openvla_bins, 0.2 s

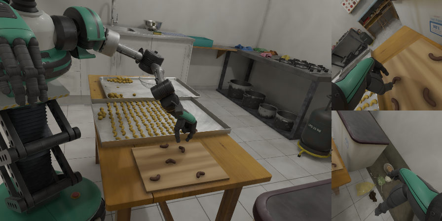R -249 -45 389, -13 90 41, 76 36 -54, 96, tips 15 -12 123, 21 106 124, 4 106 125, -13 107 122, -28 104 102. L 67 108 841, -13 90 42, -92 5 -39, 12, tips 15 -28 125, 15 -66 126, 7 -44 74, -10 -40 66, -21 -39 59. Base. Camera 490, 13 -90 -41

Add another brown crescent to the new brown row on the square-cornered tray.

128 128 128 128 128 128 255 128 128 128 128 128 128 128 128 128 128 128 128 128 128 128 129 142 127 128 128 128 31 128 128 128 128 128 128 128 128 128 128 128 128 128 128 128 128 128 128
